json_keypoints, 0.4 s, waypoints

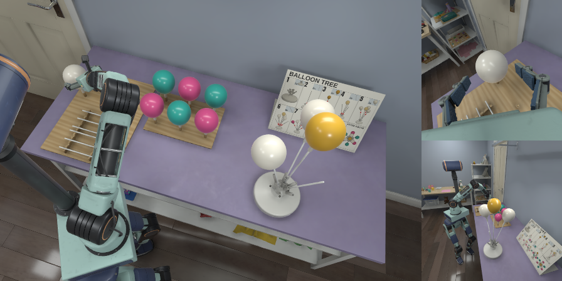R 18 704 193, -41 71 -58, 86 50 0, 118. Base. Camera 244 -297 1225, 19 45 -87, 95 -31 5
{"arm": {"points": [66.6, 619.4, 262.5, -42.1, 669.3, 192.8, 77.3, 738.9, 193.4]}, "base": [0.0, 0.0, 0.000]}

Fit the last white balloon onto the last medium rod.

{"arm": {"points": [37.0, 668.8, 221.5, -71.3, 718.3, 150.9, 48.4, 787.3, 150.9]}}
